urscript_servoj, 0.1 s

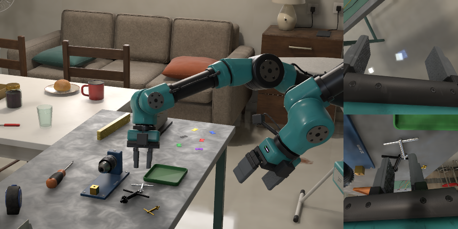R joints -15 69 42 2 65 -68, 832 -18 69, 6 38 -92, -99 14 0, 27. L joints 7 12 115 0 18 102, 576 376 211, 57 -21 -79, -77 -47 -42, 94. Camera 859 1574 789, -7 -94 -33, -100 7 2
servoj([-0.2615, 1.1963, 0.7372, 0.0273, 1.1423, -1.1927]) # right
rq_move(183) # right
servoj([0.1205, 0.2134, 1.9985, -0.0078, 0.3207, 1.7824]) # left
rq_move(0) # left

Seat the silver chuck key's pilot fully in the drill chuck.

servoj([-0.2734, 1.2300, 0.7223, 0.0262, 1.1217, -1.1814]) # right
